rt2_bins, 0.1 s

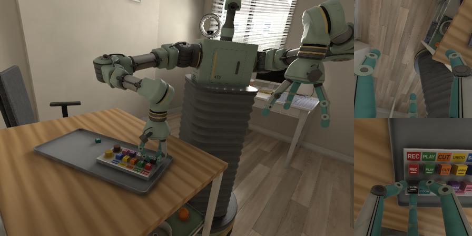R 411 -347 42, 1 0 -100, -86 -51 0, 28, tips 0 -23 147, 20 11 146, -17 10 145. L 535 28 275, 0 0 -100, 0 -100 0, 142, tips 0 82 147, 71 -41 147, -71 -41 147. Base. Camera 986 -390 419, -92 17 -35, 15 98 10

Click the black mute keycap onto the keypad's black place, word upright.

0 128 128 128 128 128 128 201 128 128 128 128 128 128 128 128 128 128 128 128 128 128 128 0 128 128 128 128 128 128 128 128 128 128 128 128
